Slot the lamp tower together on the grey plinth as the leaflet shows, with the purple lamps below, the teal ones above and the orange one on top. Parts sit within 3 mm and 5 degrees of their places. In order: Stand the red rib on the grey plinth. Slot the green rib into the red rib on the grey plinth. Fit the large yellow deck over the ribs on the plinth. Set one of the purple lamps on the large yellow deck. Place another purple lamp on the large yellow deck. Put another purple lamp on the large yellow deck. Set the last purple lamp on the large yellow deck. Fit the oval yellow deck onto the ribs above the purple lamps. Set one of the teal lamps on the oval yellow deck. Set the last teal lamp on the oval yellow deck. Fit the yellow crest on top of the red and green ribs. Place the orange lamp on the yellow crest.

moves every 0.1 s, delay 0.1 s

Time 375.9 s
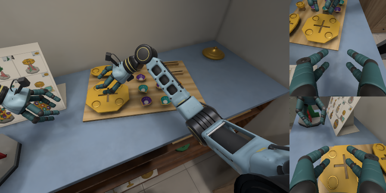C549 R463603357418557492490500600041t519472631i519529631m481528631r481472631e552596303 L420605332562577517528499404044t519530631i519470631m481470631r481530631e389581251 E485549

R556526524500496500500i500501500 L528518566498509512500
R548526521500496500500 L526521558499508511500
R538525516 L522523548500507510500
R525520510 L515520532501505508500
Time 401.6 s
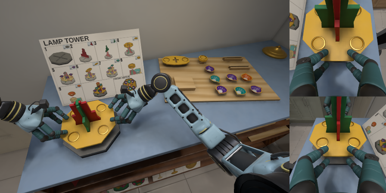C549 R474615328421558480475498597043t519470631i519530631m481530631r481471632e567610286 L422616315548586515526502403044t519530631i519470631m481470631r481530631e380576231 E485549

R507496501 L495497497
R505491501 L498493499
R507483503500502500500 L499486501500500499500
R512478506500505500500t500494500i500505500m500505500r500495500 L500479505501498497500
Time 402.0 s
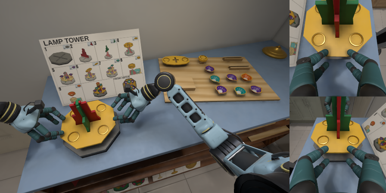C549 R476613329421558480475498597043t519470631i519530631m481530631r481470631e568610287 L420615314548586515526502403044t519530631i519470631m481470631r481530631e379575231 E485549

R524478515500512500500t500489500i500511500m500511500r500489500 L500472513502495493500
R537483524500519500500i500510500r500490500e520501492 L500468522504492488500
R549489532500525500500 L499467532506489482500
R556492537500528501500 L498469540508486478500
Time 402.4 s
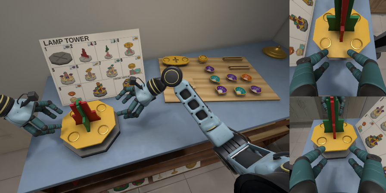C549 R484607334419558492489498599062t519460631i519539631m481539632r481461631e574609285 L420606319554581520532502405044t519530631i519470631m481470631r481530631e380575234 E485549

R559494540500530500500 L498474542509486477500
R560496541500531500500 L498480539509486479500
R560497541499532500500 L498486530508489484500
R560498540500532500500 L499491520506492489500
